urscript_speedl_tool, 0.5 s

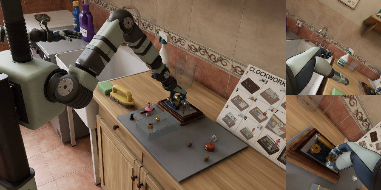R 180 689 1099, -1 100 1, 93 0 36, 18, tips 12 24 104, 20 54 105, 6 54 105, -8 35 47. L -342 491 1415, 93 15 -33, -33 -1 -94, 81, tips 13 10 103, 18 -89 104, 3 -89 105, -11 -90 102. Base. Camera 761, 2 51 86, 100 -3 0

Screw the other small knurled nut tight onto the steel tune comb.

speedl(in_tool([-0.001, 0.001, 0.000, -0.01, 0.00, 1.92]), a=5) # right
rq_move(245) # right
set_thumb([0.000, 0.000, 0.000]) # right
set_index([0.000, 0.000, 0.000]) # right
set_middle([0.000, 0.000, 0.000]) # right
set_ring([0.000, 0.000, 0.000]) # right
speedl(in_tool([0.000, 0.000, -0.001, 0.00, 0.00, 0.00]), a=5) # left
rq_move(0) # left
set_thumb([0.000, 0.000, 0.000]) # left
set_index([0.000, 0.000, 0.000]) # left
set_middle([0.000, 0.000, 0.000]) # left
set_ring([0.000, 0.000, 0.000]) # left
set_base([0.000, 0.000, 0.000])
